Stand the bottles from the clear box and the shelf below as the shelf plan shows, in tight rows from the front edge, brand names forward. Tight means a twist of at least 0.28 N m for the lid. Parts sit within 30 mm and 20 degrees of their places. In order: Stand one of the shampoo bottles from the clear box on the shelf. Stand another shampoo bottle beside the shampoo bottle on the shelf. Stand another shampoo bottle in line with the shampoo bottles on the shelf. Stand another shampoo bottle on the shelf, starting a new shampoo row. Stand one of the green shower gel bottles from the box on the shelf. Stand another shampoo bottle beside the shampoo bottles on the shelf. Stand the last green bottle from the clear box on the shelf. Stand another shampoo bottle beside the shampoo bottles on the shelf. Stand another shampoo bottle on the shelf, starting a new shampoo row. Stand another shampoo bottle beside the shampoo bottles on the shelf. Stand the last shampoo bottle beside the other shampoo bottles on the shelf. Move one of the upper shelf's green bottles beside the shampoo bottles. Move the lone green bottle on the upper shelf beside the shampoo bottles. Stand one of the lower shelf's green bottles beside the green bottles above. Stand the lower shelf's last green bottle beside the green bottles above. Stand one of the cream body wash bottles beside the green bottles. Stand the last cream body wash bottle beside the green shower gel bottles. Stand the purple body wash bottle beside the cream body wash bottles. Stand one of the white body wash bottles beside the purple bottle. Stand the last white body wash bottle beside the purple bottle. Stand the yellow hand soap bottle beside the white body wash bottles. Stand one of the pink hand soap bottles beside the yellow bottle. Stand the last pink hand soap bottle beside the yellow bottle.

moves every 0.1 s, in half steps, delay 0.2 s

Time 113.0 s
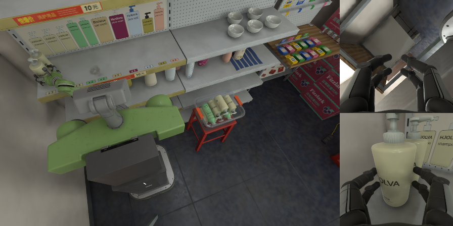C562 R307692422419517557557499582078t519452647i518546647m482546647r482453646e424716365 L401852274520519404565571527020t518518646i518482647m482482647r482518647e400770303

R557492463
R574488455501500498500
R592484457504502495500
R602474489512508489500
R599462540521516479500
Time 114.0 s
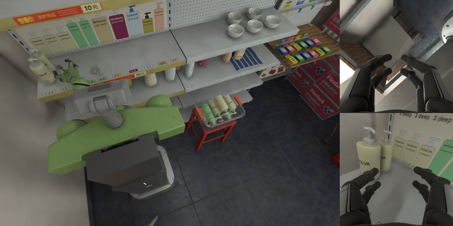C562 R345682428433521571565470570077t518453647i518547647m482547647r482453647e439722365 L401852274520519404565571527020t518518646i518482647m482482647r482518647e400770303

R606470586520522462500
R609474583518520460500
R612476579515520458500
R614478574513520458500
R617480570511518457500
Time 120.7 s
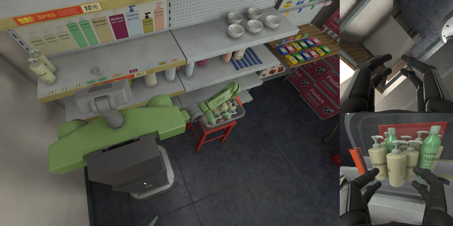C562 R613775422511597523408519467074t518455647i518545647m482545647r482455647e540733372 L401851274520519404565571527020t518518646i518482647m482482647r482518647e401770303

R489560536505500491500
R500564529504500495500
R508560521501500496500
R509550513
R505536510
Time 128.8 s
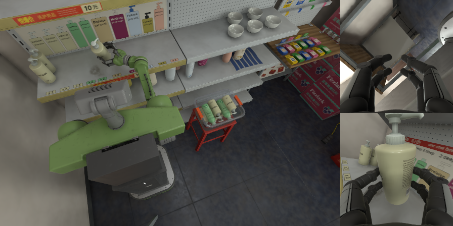C562 R397672438406500535532464588065t518460646i518541646m482540646r482461646e477731372 L401854274520519404565571527020t518518646i518482647m482482647r482518647e400772304

R400528416468486497500 L502502499
R406530409468486495500 L502502499
R413530407469488493500 L501502498
R427530416473492492500 L501502498
R446524430479494494500 L501502498
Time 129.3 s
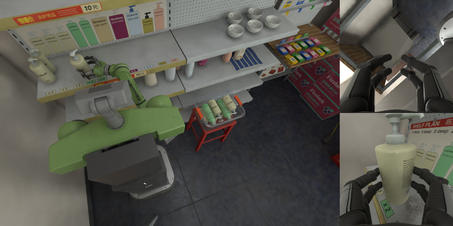C562 R370680416403512522521491597065t518460646i518541646m482540646r482461646e467730367 L401855274520519404565571527020t518518646i518482647m482482647r482518647e400773305

R473512458489496497500 L502502501
R492502485
hold
hold
hold
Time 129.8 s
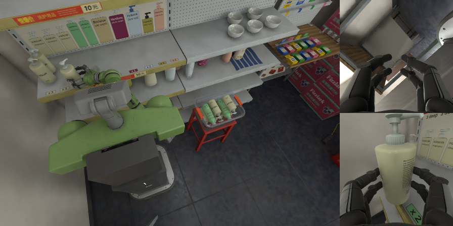C562 R362684406403517517518500598065t518460646i518541646m482540646r482461646e465730364 L401855274520519404565571527020t518518646i518482647m482482647r482518647e400773305

hold
R505496497
R507496496 L501498498
Re465534527
Re465532527
Re462532528
Re462532528
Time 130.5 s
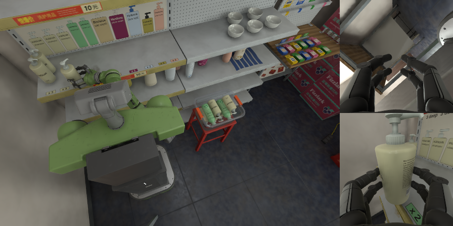C562 R363684406403517517518500598065t518460646i518541646m482540646r482461646e465730364 L401855273520519404565571527020t518518646i518482647m482482647r482518647e400773305

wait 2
B500496500
B500483500
L502500499 B499467500
B499457500
B499457499
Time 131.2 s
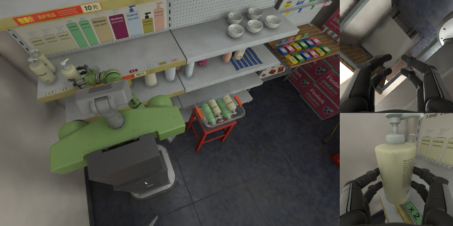C562 R367684408403518517518500598065t518460646i518541646m482540646r482461646e471730366 L406856275520519404566570528020t518518646i518482647m482482647r482518647e406773307

B500466499
B500483500
hold
hold
hold
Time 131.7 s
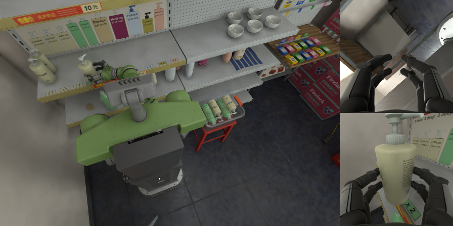C562 R384684414403517517518500598065t518460646i518541646m482540646r482461646e484730370 L421855280519519404565571527020t518518646i518482647m482482647r482518647e419773312

hold
hold
hold
hold
hold
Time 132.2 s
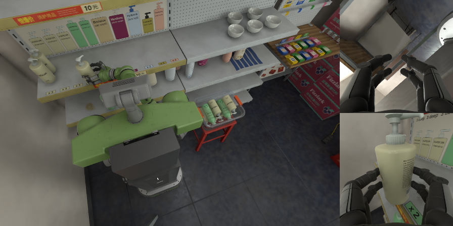C562 R382684413403517518518500598065t518460646i518541646m482540646r482461646e484730370 L420855280520519404565571527020t518518646i518482647m482482647r482518647e419773311

hold
hold
R499504510e493508508
R494512525
R489518538
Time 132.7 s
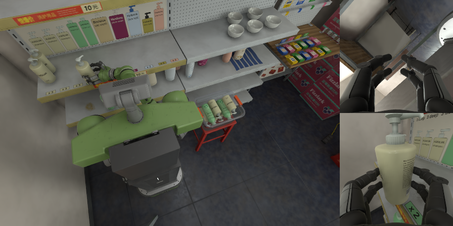C562 R382684413403517517518500598065t518460646i518541646m482540646r482461646e483731371 L420855280520519404565571527020t518518646i518482647m482482647r482518647e419773311

R485520542501500502500
R486518540
R490512533
R494506525
R497506518
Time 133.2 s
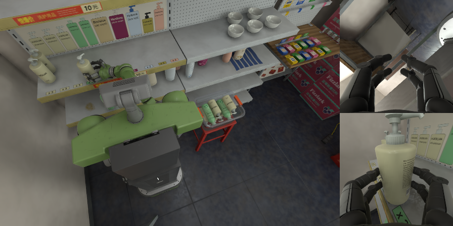C562 R378690424403516517517500598065t518460646i518541646m482540646r482461646e481732376 L420855280520519404565571527020t518518646i518482647m482482647r482518647e419773311

R497508510
R501504502
R503502497
hold
hold
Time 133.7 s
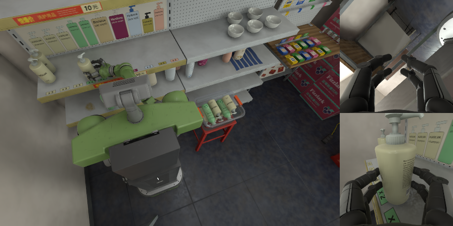C562 R377692427403516517518500598065t518460646i518541646m482540646r482461646e481732377 L420855280520519404565571527020t518518646i518482647m482482647r482518647e419773311

hold
R502496499
hold
hold
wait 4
Ri499463489m499465491r499536490
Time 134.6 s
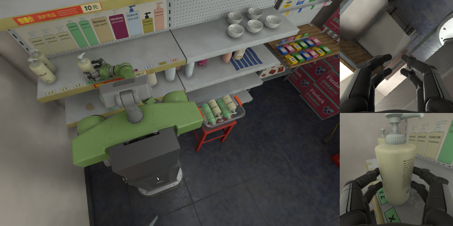C562 R377692427403516517518500598068t518459647i518542647m482542647r482459647e481732377 L420855280520519404565571527020t518518646i518482647m482482647r482518647e419773311

Rt501524495i499465490m499466492r499534491
R502498499t500512499i500482498m500483498r500517498
Rt499500500i500500501m500500501r500500501
Rt500499500i500501500m500501500r500499500
Rt500499500i500501500m500501500r500499500
Rt500498500i500501500m500501500r500499500
Rt500497500i500502500m500502500r500497500
Rt500492500i500509500m500509500r500490500
Rt500488500i500512500m500512500r500487500
Ri500509500
Rt501495500
hold
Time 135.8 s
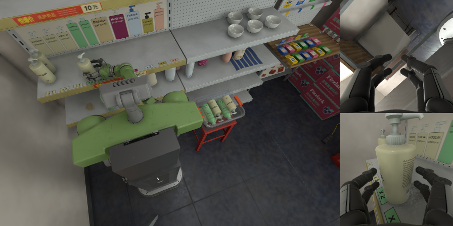C562 R377692427403516517518500598092t518446647i518554647m482553647r482446647e481732377 L420855280520519404565571527020t518518646i518482647m482482647r482518647e419773311

hold
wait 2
R501500496499506498500
R499500496496516493500
R495498494495526488500
R495498494494536484500
